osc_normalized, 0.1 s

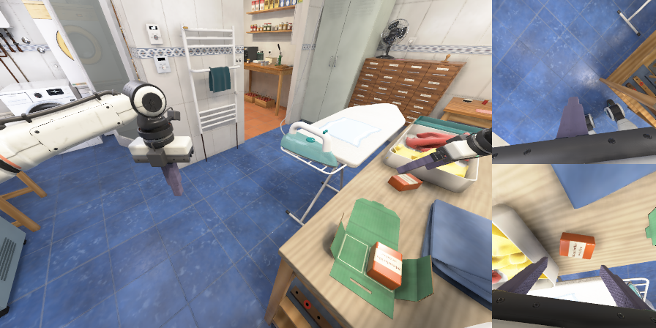R 453 -760 932, 50 -4 -86, 7 100 0, 118. L 529 83 962, 0 0 -100, -24 -97 0, 0. Base. Camera 154 -22 1314, 77 -21 -61, -26 -97 0

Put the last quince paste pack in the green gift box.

[-0.004, 0.001, -0.052, 0.000, 0.000, 0.000, -0.84, 0.000, 0.000, 0.000, 0.000, 0.000, 0.000, 1.00, 0.000, 0.000, 0.000]
